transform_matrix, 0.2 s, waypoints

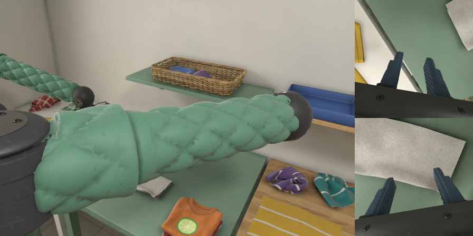R 627 -28 896, 16 4 -99, 45 -89 4, 61. L 656 238 933, 17 -5 -98, -68 -73 -8, 34. Base. Camera -31 -546 1558, 77 43 -46, 50 -87 3
right matrix: 0.878 0.452 0.156 0.627 0.451 -0.891 0.039 -0.028 0.157 0.037 -0.987 0.896; gripper: 0.061
left matrix: 0.717 -0.676 0.168 0.656 -0.679 -0.733 -0.053 0.238 0.159 -0.076 -0.984 0.933; gripper: 0.034
base: 0.000 0.000 0.000

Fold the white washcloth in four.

right matrix: 0.934 0.332 0.132 0.632 0.332 -0.943 0.025 -0.019 0.132 0.020 -0.991 0.892; gripper: 0.066
left matrix: 0.789 -0.594 0.155 0.667 -0.596 -0.802 -0.037 0.253 0.146 -0.064 -0.987 0.936
